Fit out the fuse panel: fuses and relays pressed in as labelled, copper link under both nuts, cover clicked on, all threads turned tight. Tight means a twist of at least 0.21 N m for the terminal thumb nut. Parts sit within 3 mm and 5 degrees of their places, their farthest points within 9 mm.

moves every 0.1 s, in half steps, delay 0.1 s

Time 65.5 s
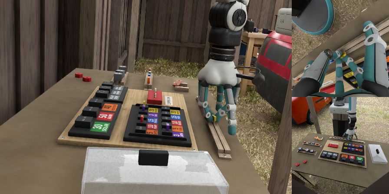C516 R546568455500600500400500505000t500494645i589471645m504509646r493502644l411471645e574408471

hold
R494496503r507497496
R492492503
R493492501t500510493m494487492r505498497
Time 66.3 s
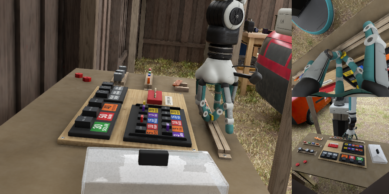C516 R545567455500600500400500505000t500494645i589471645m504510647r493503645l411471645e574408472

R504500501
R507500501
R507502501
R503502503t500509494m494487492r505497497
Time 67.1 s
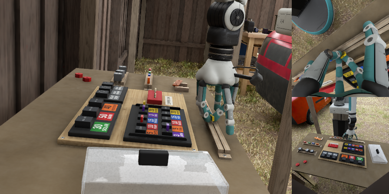C516 R545567455500600500400500505000t500494645i589471645m504509646r493502645l411471645e574408472

R506496503r506496496
R511492503
Rt500510493m494487491r505498497
Rt500508496m495488493r504500499
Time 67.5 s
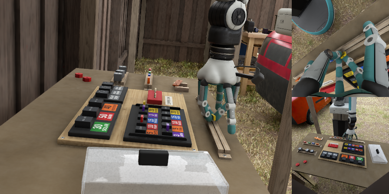C516 R546567455500600500400500505000t500494645i589471645m504510647r493502645l411471645e575407472

R501500501
R501502501t500508495r504499498
R504502501
hold
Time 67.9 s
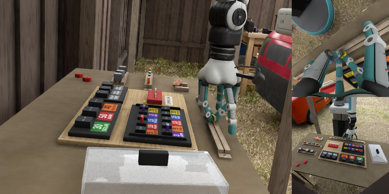C516 R546567455500600500400500505000t500494645i589471645m505510647r493503645l411471645e574408471

R507500501
R507502501
R504502501m494487492r504498498
R500504503t500510494m493486491r505497497
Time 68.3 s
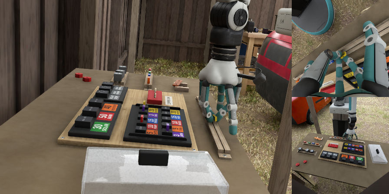C516 R547567455500600500400500505000t500494645i589471645m504510647r493503645l411471645e574408471

Rt500511493m493485490r506495496
Rt500512492
hold
Rr506497496
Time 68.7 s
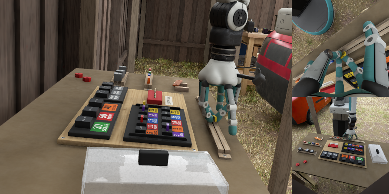C516 R547568455500600500400500505000t500494645i589471645m504509646r493502645l411471645e574408471

R500502503
R492496503
R484492504
R489494503t499510494m493487492r505498498
R497498503t499508495m495488493r503500499
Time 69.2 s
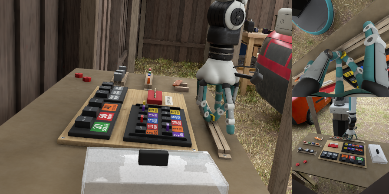C516 R544567455500600500400500505000t500494645i589471645m504510646r493502644l411471645e574408472

R501500501
R501502501
R504502501r504499498
R506500503
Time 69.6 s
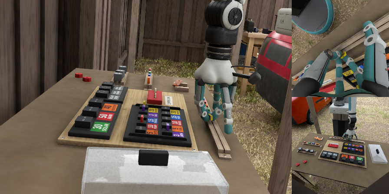C516 R544567455500600500400500505000t500494645i589471645m505510647r493503645l411471645e574408472

R509500503
Rm494487492r504498498
R506502503t499510493m493485490r505497497
R503504503t499511493m493483489r506495496
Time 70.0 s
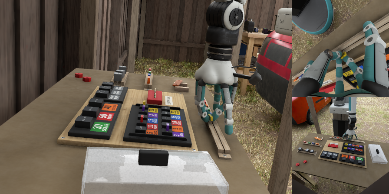C516 R544567455500600500400500505000t500495644i589471645m504511647r493503645l411471645e574408472

Rm492483489
Rt499511493
Rt499511493
Rt499511493
R501498501
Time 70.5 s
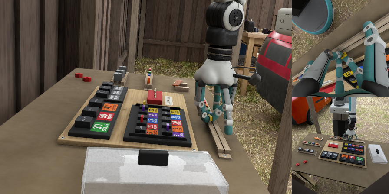C516 R544568455500600500400500505000t500495644i589471645m504511647r493502645l411471645e573409472

hold
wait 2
Rt499509494m493485491r505497497
R503500503t500504498m497493497r502499499
Rt500499500m500501500r500501500
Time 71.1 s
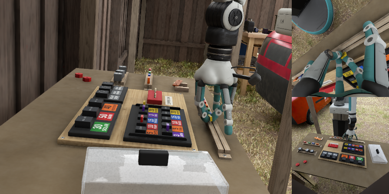C516 R544568455500600500400500505000t500495644i589471645m504510647r493502645l411471645e573409472

R503502503t500498500r499502500
R503502503t500498500m501501500r499502500
Rt500498499m501500499r499502500
Rt500496500m502501500r498504501
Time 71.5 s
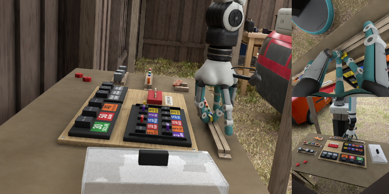C516 R544568455500600500400500505003t500493644i589471645m505513647r492503644l411471645e573409472

Rt500491500i506498497m504504499r495508501l494498497
Rt500490502i513496492m505504500r494513502l486496492
Rt500490502i513496492m504502499r495514502l484495490
Ri513496491m503501500r497512502l485495490
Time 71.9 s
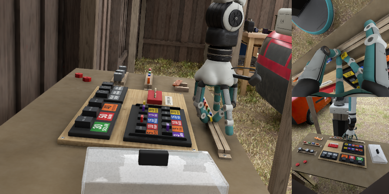C516 R544568455500600500400500505016t500485644i596469642m508515647r489511645l403468641e573409472

Rt500494502i512496491m502500500r499506502l490497492
Rt500495503i510496492r501499501l492497494
Rt500496503r502496500
Rt500496503i504499497
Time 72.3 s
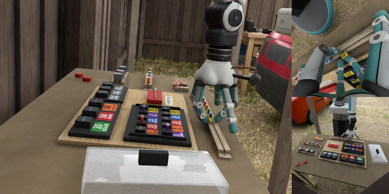C516 R544568455500600500400500505023t500482645i610464632m511515646r487518647l390464631e573409472

R507498501t500496503l499500499
R511494503i501500499
Rt500500501
R504494501t500502499l499500499
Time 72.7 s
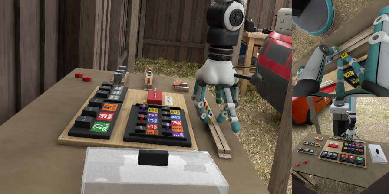C516 R546567455500600500400500505024t500478648i612464630m511515646r489515646l388464630e574408472

Rt500503498i502499498
R501498501
Rt500503499i502499498m500499500
R499498499t500504500m498496500r502497500
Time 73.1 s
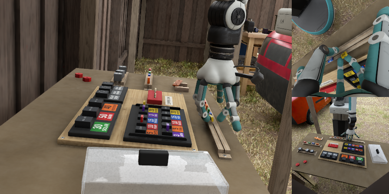C516 R546567455500600500400500505021t500482646i612463630m511515646r489515646l387464629e574408472

R497496494t500502499m499498499r501499499l500500501
R496494493t500500501m499500500r500500501
R497494494t500501500m499499500r501498500
R500496497t500503499i499500500m498498499r501498499
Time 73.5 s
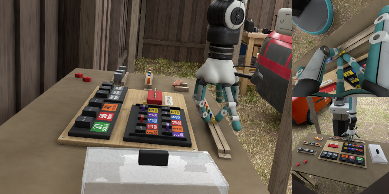C516 R545566454500600500400500505018t500484646i613463629m510513646r490514646l387463629e575408471

Rt500501500i499500500m500500501r500499500l499500499
Rt500501500i500500499m500499500r501500500
Rt500505497i499501501m497496498r503496498l500500499
Rt500501500i501500499m499499500r501499500l498499498
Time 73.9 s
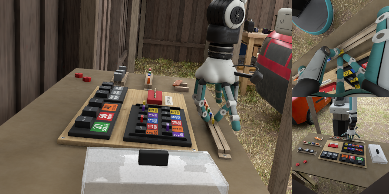C516 R544566453500600500400500505015t500485646i612463629m509513647r491513646l389464631e575408471

Rt500503499i501500500m498497499r502498499l499499499
Rt500496502m501502501r499502501l497499497
Rt500498501m501501501r500501501
hold
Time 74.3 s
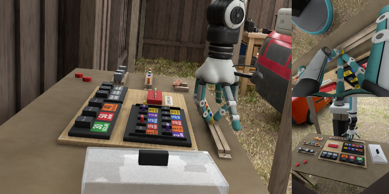C516 R544566453500600500400500505011t500487646i613463629m508511646r492511646l389464631e575408471

Rr500500501l497499497
hold
R503498500
R507502499l498499498
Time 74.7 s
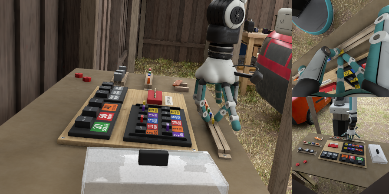C516 R544566453500600500400500505013t500486646i613463629m509512647r492512647l388464630e575408471

R508504497
hold
hold
hold
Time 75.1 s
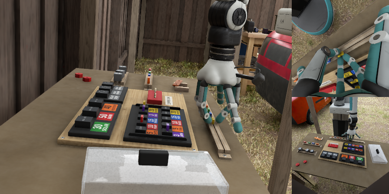C516 R545567453500600500400500505013t500485646i613463629m509512647r492512647l387463629e575408470

R503498503t500502500m498498500r501497500
Rt500505500m497496500r503495500
Rm497495500
Rt500505500m497495499r504495499
Rt500502500m495494501r505495501
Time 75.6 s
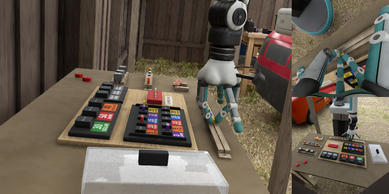C516 R545567453500600500400500505006t500489647i613463629m507509648r493508648l387463629e575408470

Rt500504498m497496497r503496497l501500501
Rt500508494i497501503m494493494r506493494l503501503
Rt500513491i494502506m492491490r508491490l507502506
Rt500512492i493502506r507491492l508503507
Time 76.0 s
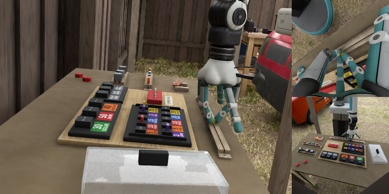C516 R545567453500600500400500505003t500490646i611464631m506507647r494507647l390464631e575408470

Ri493502506r508490493
Rt500511494i494502505m492491493l506502505
Ri494502505l506502505
hold
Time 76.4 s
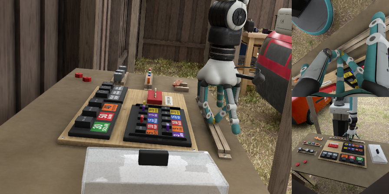C516 R545567453500600500400500505003t500491646i603466638m506508647r494507647l397466638e575408470

hold
R501496501
R501490501
R501476501
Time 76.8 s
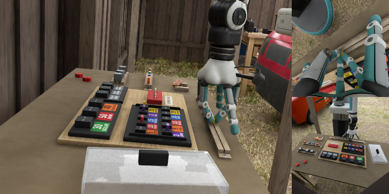C516 R545566453500600500400500505003t500491646i601467640m506508647r494507647l400467640e575408471

R499462504
R486446509
R468444513
R439462522t500512493i499500501m493491494r508491493
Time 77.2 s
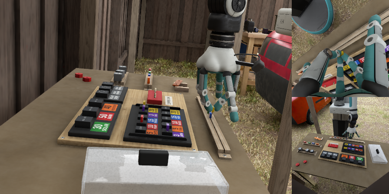C516 R542557454500600500400500505003t500491646i601467640m506508647r494507647l400467640e580402475

R420484531
R411496534
R413500532
R425506528
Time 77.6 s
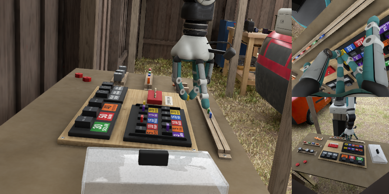C516 R524555460501600500400501505003t500491646i598468641m507508647r494508647l400467640e573405480

R445514522
R470520513
R487520507
R500514503
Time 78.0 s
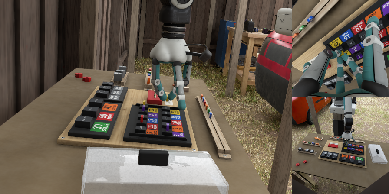C516 R516559463501600500400501505003t500491646i598468641m507508647r494508647l400467640e567410482

R501504501
hold
hold
R501500501
hold
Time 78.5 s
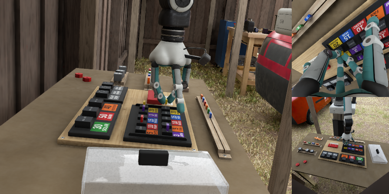C516 R516560463500600500400500505003t500491646i598468641m507508647r494508647l400467640e567411481

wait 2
R504500504t500515491m490489492r508489492
R503504506t500521485i502500498m487484487r512484487
R503506506t500522484m486484486
R500506503
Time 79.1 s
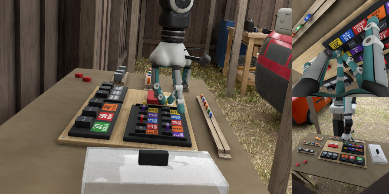C516 R516561464500600500400500505002t500492646i598468642m506508647r494508647l400467640e566411481

R500504503i503499498m487483486
R500504503
R504504501500500503500r513483486
R511506500501500507500
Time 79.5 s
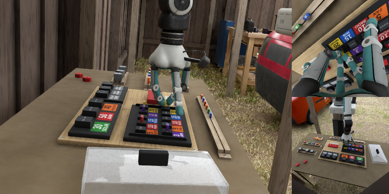C516 R515562464500600500400500505002t500493645i597469642m506508647r494508647l400467640e566412481

R511508503500500517500
R509510503502500524500
R507508501500500517500
hold
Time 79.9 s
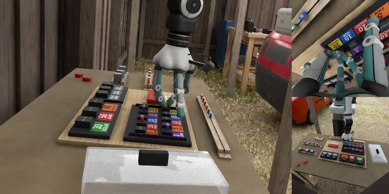C516 R516562464487599501401487505002t500494644i598468641m506509647r495508647l400467640e568410480

R503506503t500519487m487482486
hold
R504508501t500521485m485480484r514480484
R506514503t500523483m484479482r515479482
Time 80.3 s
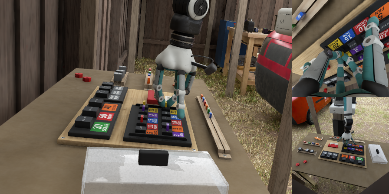C516 R516562464486599500401486505002t500494644i598468641m506509647r495509647l400467640e568410480

R506520503t500523482m484478481
R506518503500500500500
Rt500522483m485478481r515478481
R506516503
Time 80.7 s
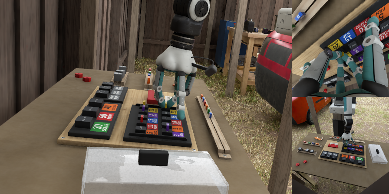C516 R516563464485599500401485505002t500494644i598468641m505509647r495509647l400467640e568410480

hold
R506514503
R506508503
R506502503
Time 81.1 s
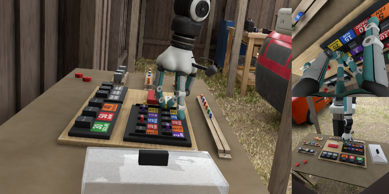C516 R516563464485599500401485505002t500494644i598468641m505509647r495509647l400467640e568410480

R506508503
R507518501
R509518503
hold
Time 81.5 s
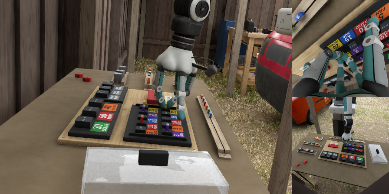C516 R516563464485599500401485505002t500494644i598468641m505509647r494509647l400467640e568410480

hold
R506510503t500512492i501500499m492488492r508488492
R503502503t500501500i501500500m500499500r500499500
R503500503t500499500m501500500r499500500
R503500503m500500499r500500499
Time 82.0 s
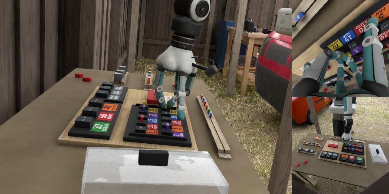C516 R516563464486599501401486505004t500493645i597469642m506510648r494510648l400467640e568410480

R503500503500500500500t500500499m500500499r500500499
Rt500499499i499500501m500501499r500501499
R501498501t500497499m501502499r499502499
R501496501i499500501
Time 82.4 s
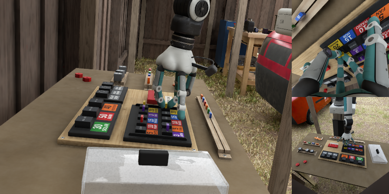C516 R516563464486599501401486505008t500491645i598468641m507511647r493511648l400467640e568410480

R501492501i501500500m501501500
R501488501t500499501i506498496m501501500r499501500l495498496
Rt500498502i507498495m501500500l493498495
Rt500498502i508497494l490497492
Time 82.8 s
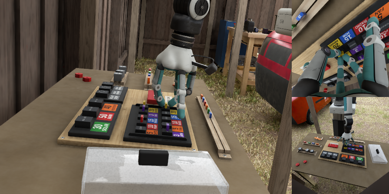C516 R516561464486599501401486505011t500488645i600468640m508512647r492512647l399467639e569409480

Rt500498501i506498495l493498494
Ri505498496r500499500
Rt500501501i508497493m499498500r501498500l495498495
Rt500504501m497496500r503495500
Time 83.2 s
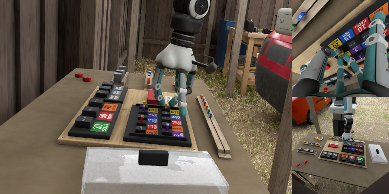C516 R516562464486599501401486505013t500486646i606466635m509512647r491512647l392465634e569409480

hold
Rt500506500m497495500r503495500l496499496
Rt500506499m496495500r505494501
R503498503t500506497i501500499m496496497r504495497
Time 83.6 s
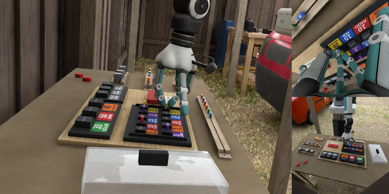C516 R516561464486599501401486505006t500490648i612464630m507509648r493509648l390464632e569409480

Rt500513491i498501502m492489491r509489490l500500499
Rt500520485i495502505m487483485r513483483l503501502
Rt500521484i493502506m487483485r513482484l505502504
Rt500522485i492502506m487483486l504501504
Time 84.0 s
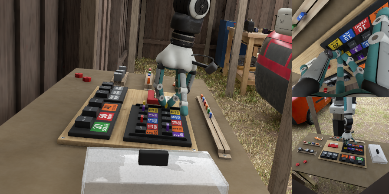C516 R516562464486599501401486505002t500492646i609465633m506508647r494508647l395466636e569409480

Rt500521485i493502505l503501502
Ri494502504
Ri494502504l503501502
R503498503i494502504l505501503
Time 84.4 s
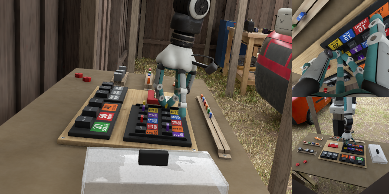C516 R516562464486599501401486505002t500492646i601467639m506508647r494508647l399467639e569409480

R503500503i494502504l505502503
R503502503
R503504503i497501502l503501502
Rl503501502
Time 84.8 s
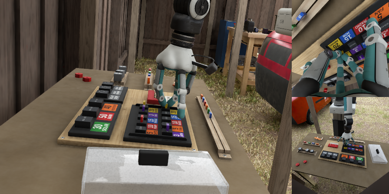C516 R516562464486599501401486505002t500492646i594469643m506508647r494508647l405469642e569409480

hold
hold
Rt500524483i501500499m485480483r515479482l500500499
R501504501t500525482m485480482r515479481l500500499
R503510503
